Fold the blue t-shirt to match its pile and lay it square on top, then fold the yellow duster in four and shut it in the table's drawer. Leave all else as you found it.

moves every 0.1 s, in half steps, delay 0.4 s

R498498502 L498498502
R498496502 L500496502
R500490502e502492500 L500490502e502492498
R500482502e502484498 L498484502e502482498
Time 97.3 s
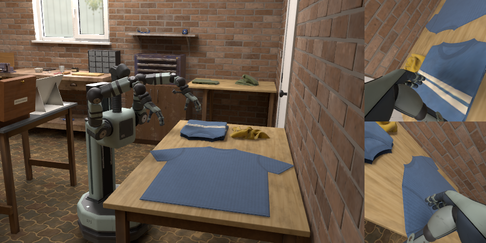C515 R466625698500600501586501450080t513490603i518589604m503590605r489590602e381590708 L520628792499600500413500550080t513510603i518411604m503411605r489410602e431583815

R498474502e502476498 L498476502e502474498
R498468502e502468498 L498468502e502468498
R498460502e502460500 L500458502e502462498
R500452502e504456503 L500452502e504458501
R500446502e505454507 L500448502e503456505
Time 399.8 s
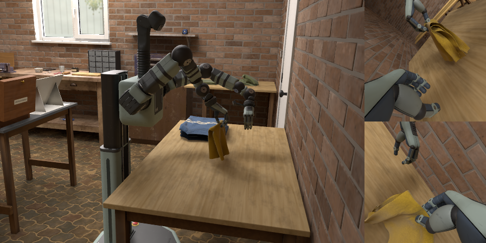C515 R552615655500600500599500487000t514535603i518548605m503546604r489544603e500526612 L592627692498599487514514598032t512483605i518438605m503438605r489437602e535556746

B451519500
B445521499
B442523499
B439524499
B437524499
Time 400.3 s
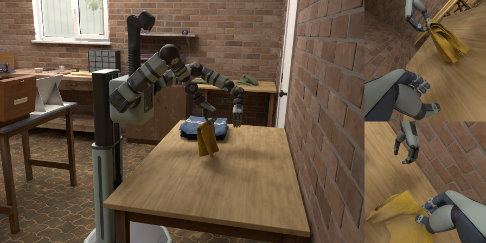C515 R536614665500600500599500486000t514535603i518548605m503546604r489544603e487526621 L576627702498599487514514598032t512483605i518438605m503438605r489437602e522556755

B437524499
B438524499
B440523499
B445521499
B451519499
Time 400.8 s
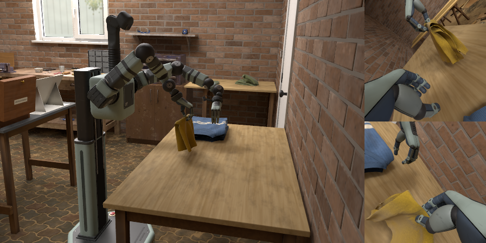C515 R507614684499600499599500486000t514535603i518548605m503546604r489544603e458526640 L547627721498599486514514598032t512483605i518438605m503438605r489437602e494556773

B457516499
B464513500
B472511500
B481508500
B491504499
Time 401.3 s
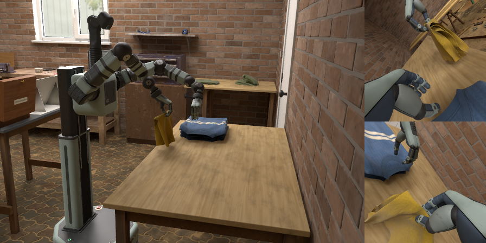C515 R479614702500600499599500486000t514535603i518548605m503546604r489544603e430526658 L520627739498599486515514598032t512483605i518438605m503438605r489437602e466557791

B497503500
B497508500
B493516500
L493494507498500500500 B488525500
B484534500
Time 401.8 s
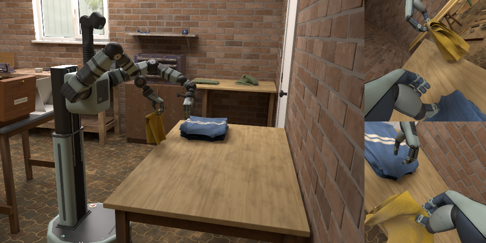C515 R469614709500600499599500485000t514535603i518548605m503546604r489544603e418527666 L510627746498599486515514598032t512483605i518438605m503438605r489437602e454557799

B481541500
B478546500
B476551500
L498500498 B475556500
B474558500
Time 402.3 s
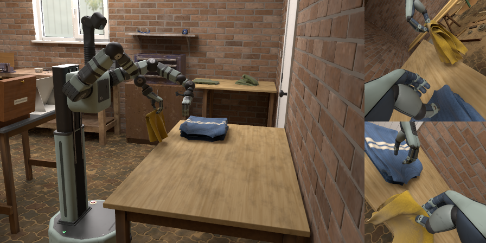C515 R467614722500600500599500485000t514535603i518548605m503546604r489544603e415526677 L507627758498599486515514598032t512483605i518438605m503438605r489437602e452556811

B472560501
B471561501
B472561500
B473559500
B474555500
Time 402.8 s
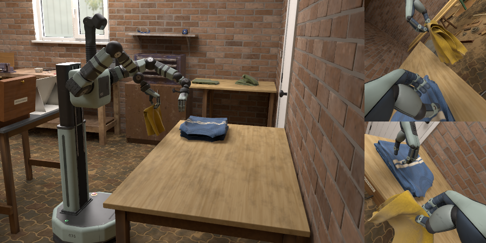C515 R461614754499600500599501485000t514535603i518548605m503546604r489544603e409526708 L501627791498599486515514598032t512483605i518438605m503438605r489437602e445556842

B476551500
B479547500
B482541500
B484534500
B487526500
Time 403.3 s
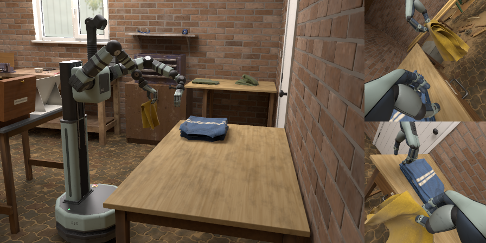C515 R453614789499600499599500486000t514535603i518548605m503546604r489544603e402526743 L493627826498599486515514598032t512483605i518438605m503438605r489437602e438557877

B491518500
B496510500
hold
hold
hold
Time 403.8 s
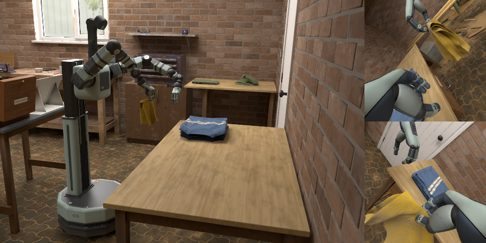C515 R449614810499600499599500486000t514535603i518548605m503546604r489544603e397526765 L489627846498599486515514598032t512483605i518438605m503438605r489437602e433557899

hold
hold
hold
hold
hold
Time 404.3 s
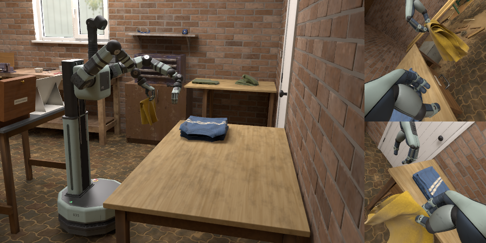C515 R449615810499600500599501485000t514535603i518548605m503546604r489544603e396526768 L489627847497599486515514598032t512483605i518438605m503438605r489437602e433557902

hold
hold
hold
hold
hold
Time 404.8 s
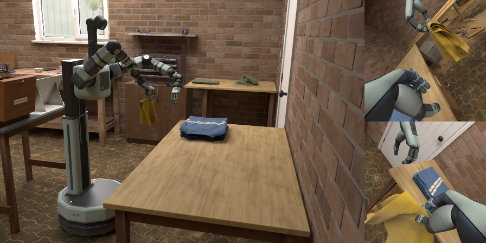C515 R449614811499600500599501486000t514535603i518548605m503546604r489544603e396526768 L489627848498599486515514598032t512483605i518438605m503438605r489437602e433557902

hold
hold
hold
hold
hold
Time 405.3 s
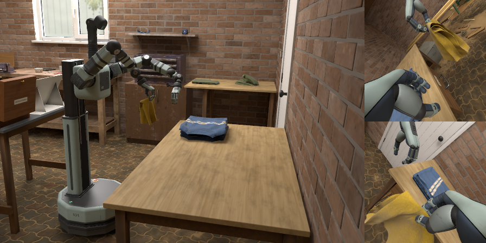C515 R449614811499600500599501486000t514535603i518548605m503546604r489544603e396526768 L489627848498599486515514598032t512483605i518438605m503438605r489437602e433557902

hold
hold
hold
hold
hold
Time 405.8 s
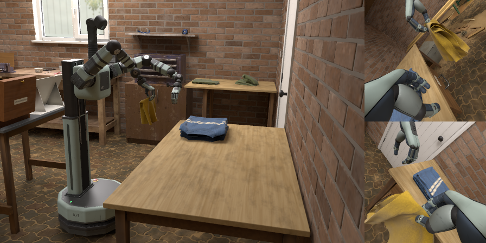C515 R449614811499600500599501486000t514535603i518548605m503546604r489544603e396526768 L489627848498599486515514598032t512483605i518438605m503438605r489437602e433557902

hold
hold
hold
hold
hold
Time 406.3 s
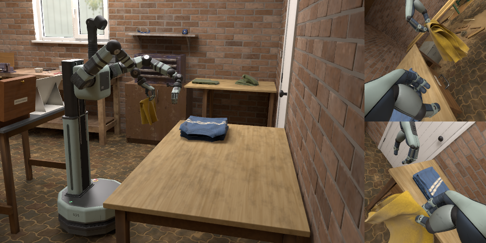C515 R449614811499600500599501486000t514535603i518548605m503546604r489544603e396526768 L489627848498599486515514598032t512483605i518438605m503438605r489437602e433557902

hold
hold
hold
hold
hold
